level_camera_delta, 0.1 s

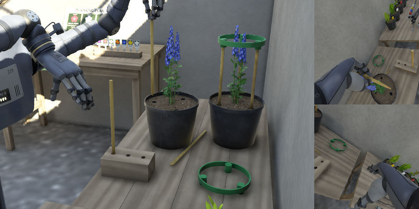R -228 331 865, 0 100 0, 92 0 -39, 96, tips 15 -12 123, 21 106 124, 4 106 125, -13 107 122, -28 104 102. L -21 169 1299, 0 100 0, -66 0 75, 3, tips 15 -39 124, 24 -58 125, 6 -56 125, -10 -43 56, -22 -41 51. Base. Camera 686, 0 37 93, 100 0 0

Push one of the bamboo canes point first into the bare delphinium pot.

R500500500 L518499553500496500497t501492497i499504499m500503499r500500500l501501501 B500500500
